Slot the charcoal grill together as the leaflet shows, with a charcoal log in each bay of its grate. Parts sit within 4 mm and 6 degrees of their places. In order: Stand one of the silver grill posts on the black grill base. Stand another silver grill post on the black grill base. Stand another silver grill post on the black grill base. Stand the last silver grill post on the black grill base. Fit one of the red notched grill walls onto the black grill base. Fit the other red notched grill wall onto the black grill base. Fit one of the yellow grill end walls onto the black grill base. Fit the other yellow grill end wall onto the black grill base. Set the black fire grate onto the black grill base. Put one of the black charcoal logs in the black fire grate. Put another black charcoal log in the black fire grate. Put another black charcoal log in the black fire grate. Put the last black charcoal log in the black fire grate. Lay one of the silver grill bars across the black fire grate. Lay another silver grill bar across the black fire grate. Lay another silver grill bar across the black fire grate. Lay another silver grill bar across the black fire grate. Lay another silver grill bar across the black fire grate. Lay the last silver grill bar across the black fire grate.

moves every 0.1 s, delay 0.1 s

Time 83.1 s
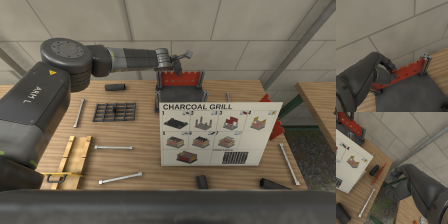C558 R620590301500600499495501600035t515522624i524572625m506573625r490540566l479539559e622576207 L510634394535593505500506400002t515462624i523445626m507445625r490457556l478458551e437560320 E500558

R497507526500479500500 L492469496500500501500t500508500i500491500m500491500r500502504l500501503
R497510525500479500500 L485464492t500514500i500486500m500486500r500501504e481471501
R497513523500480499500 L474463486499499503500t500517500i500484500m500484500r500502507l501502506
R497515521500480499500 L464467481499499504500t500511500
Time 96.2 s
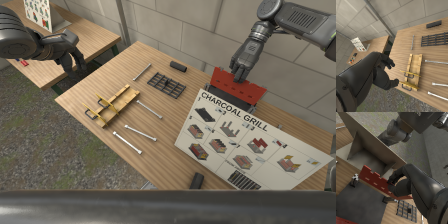C558 R566605354499600498441498419000t514540623i523554624m506553624r490543556l478542551e599546305 L421589345500600500509500400040t515481624i523426625m506426625r490460566l478461559e365532266 E500558

hold
hold
hold
R500500499499499501500
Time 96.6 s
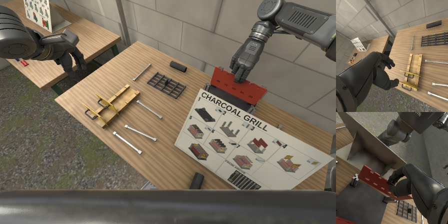C558 R566605354499600499442498419000t515540623i523554624m506553624r490543556l478542551e599546305 L421589345500600500509500400040t515481624i523426625m506426625r490460566l478461559e365532266 E500558

R500502499498499502500
R500502499498499502500
R500501499
hold
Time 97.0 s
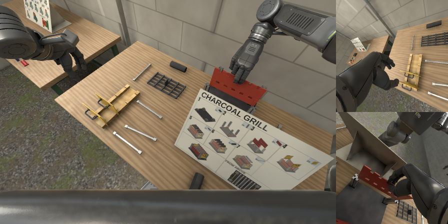C558 R566606354497600496442496418000t515540623i523554624m506553624r490543556l478542551e598547306 L421589345500600500509500400040t515481624i523426625m506426625r490460566l478461559e365532266 E500558

hold
hold
hold
hold
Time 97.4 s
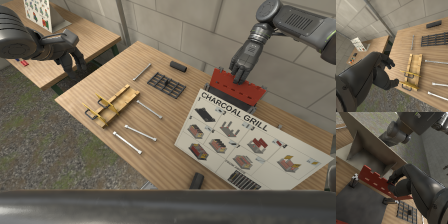C558 R566607354497600496443495418000t515540623i523554624m506553624r490543556l478542551e598548306 L421589345500600500509500400040t515481624i523426625m506426625r490460566l478461559e365532266 E500558

hold
R501498498500500501500
R501499498
R501500498t504516494i499493498
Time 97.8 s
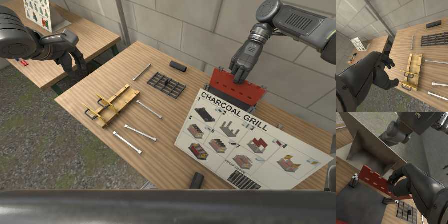C558 R566607354497600496443495418000t515540623i523554624m506553624r490543556l478542551e598548306 L421589345500600500509500400040t515481624i523426625m506426625r490460566l478461559e365532266 E500558

R500502499
R500504499
R500506499
R500505499
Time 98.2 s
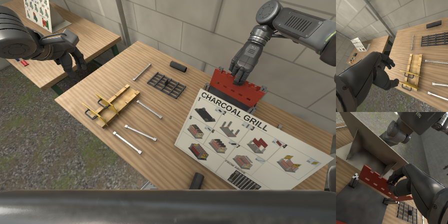C558 R566609353497600496443495418000t515540623i524554625m506553624r490543556l478542551e598549306 L421589345500600500509500400040t515481624i523426625m506426625r490460566l478461559e365532266 E500558

R500503499
R500501499
Rt502517493i498491497m499491496
hold
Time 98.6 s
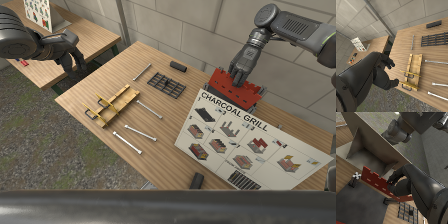C558 R566611354496600496443495418000t516540624i524554625m506553624r490543556l478542551e598550306 L421589345500600500509500400040t515481624i523426625m506426625r490460566l478461559e365532266 E500558

hold
R500494499
R500489499
R500484499
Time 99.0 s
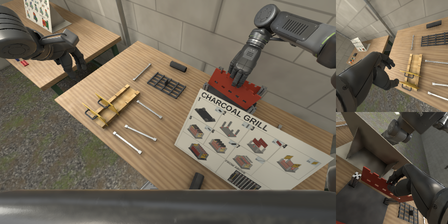C558 R566611354496600496443495418000t516540624i523554626m506553624r490543556l478542551e598550306 L421589345500600500509500400040t515481624i523426625m506426625r490460566l478461559e365532266 E500558

R500482498
R500485498
R500489499
hold
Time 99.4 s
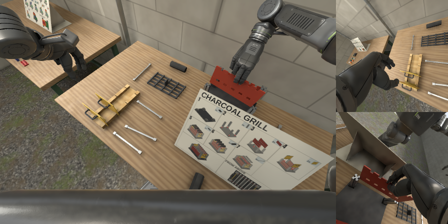C558 R566605353497600496443495418000t516540624i523554626m506553625r490543556l478542551e598548305 L421589345500600500509500400040t515481624i523426625m506426625r490460566l478461559e365532266 E500558

R500496499
hold
hold
hold
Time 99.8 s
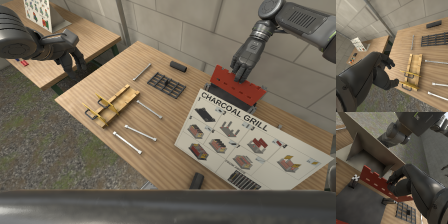C558 R566605354497600496443495418000t516540624i523554626m506553625r490543556l478542551e598547305 L421589345500600500509500400040t515481624i523426625m506426625r490460566l478461559e365532266 E500558

hold
R500499499499499500500
R499501500497498499500e490499506
R499503500496496498500
